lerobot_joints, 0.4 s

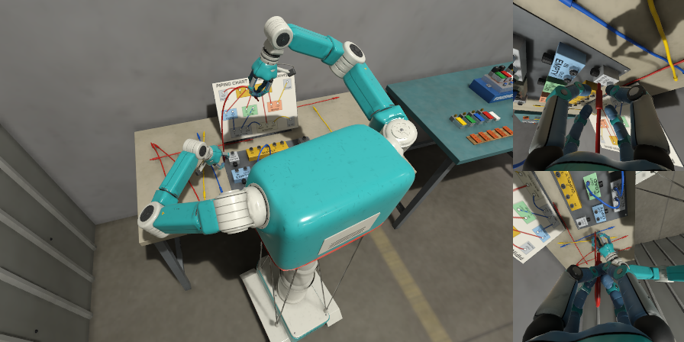R joints 104 28 -50 86 100 -99 -24, 402 33 471, 11 27 -96, -34 91 22, 1, tips 0 -3 120, 6 0 123, 0 12 121, -12 0 121. L joints 33 48 -37 109 68 -66 -61, 465 170 124, 27 -52 -81, 39 83 -40, 31, tips 0 23 123, 23 0 123, 0 -22 123, -22 0 123. Torso joints 553. Base. Camera -328 397 1075, 55 -28 -79, -44 -90 1
{"right_j1.pos": 104.3, "right_j2.pos": 27.5, "right_j3.pos": -49.7, "right_j4.pos": 85.9, "right_j5.pos": 100.5, "right_j6.pos": -99.4, "right_j7.pos": -23.7, "right_grip.pos": 1, "right_thumb_x.pos": 0.0, "right_thumb_y.pos": -2.6, "right_thumb_z.pos": 120.4, "right_index_x.pos": 6.0, "right_index_y.pos": 0.0, "right_index_z.pos": 122.8, "right_middle_x.pos": 0.0, "right_middle_y.pos": 12.3, "right_middle_z.pos": 120.7, "right_ring_x.pos": -12.0, "right_ring_y.pos": 0.0, "right_ring_z.pos": 120.8, "left_j1.pos": 33.3, "left_j2.pos": 47.7, "left_j3.pos": -37.1, "left_j4.pos": 109.0, "left_j5.pos": 67.6, "left_j6.pos": -66.1, "left_j7.pos": -61.0, "left_grip.pos": 25, "left_thumb_x.pos": 0.0, "left_thumb_y.pos": 22.8, "left_thumb_z.pos": 123.4, "left_index_x.pos": 22.8, "left_index_y.pos": 0.0, "left_index_z.pos": 123.2, "left_middle_x.pos": 0.0, "left_middle_y.pos": -22.1, "left_middle_z.pos": 123.3, "left_ring_x.pos": -22.4, "left_ring_y.pos": 0.0, "left_ring_z.pos": 123.2, "t1.pos": 553.2, "forward.pos": 0.0, "left.pos": 0.0, "turn_left.pos": 0.0}

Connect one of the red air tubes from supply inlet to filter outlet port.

{"right_j1.pos": 104.3, "right_j2.pos": 27.5, "right_j3.pos": -49.7, "right_j4.pos": 85.9, "right_j5.pos": 100.5, "right_j6.pos": -99.4, "right_j7.pos": -23.7, "right_grip.pos": 0, "right_thumb_x.pos": 0.0, "right_thumb_y.pos": 12.4, "right_thumb_z.pos": 109.4, "right_index_x.pos": -22.1, "right_index_y.pos": 0.0, "right_index_z.pos": 99.7, "right_middle_x.pos": 0.0, "right_middle_y.pos": -10.8, "right_middle_z.pos": 104.6, "right_ring_x.pos": 10.0, "right_ring_y.pos": 0.0, "right_ring_z.pos": 105.8, "left_j1.pos": 34.4, "left_j2.pos": 45.9, "left_j3.pos": -38.2, "left_j4.pos": 107.9, "left_j5.pos": 65.8, "left_j6.pos": -65.9, "left_j7.pos": -60.1, "left_grip.pos": 27, "left_thumb_x.pos": 0.0, "left_thumb_y.pos": 23.3, "left_thumb_z.pos": 123.5, "left_index_x.pos": 24.0, "left_index_y.pos": 0.0, "left_index_z.pos": 123.6, "left_middle_x.pos": 0.0, "left_middle_y.pos": -23.3, "left_middle_z.pos": 123.6, "left_ring_x.pos": -23.4, "left_ring_y.pos": 0.0, "left_ring_z.pos": 123.5, "t1.pos": 553.3, "forward.pos": 0.0, "left.pos": 0.0, "turn_left.pos": 0.0}
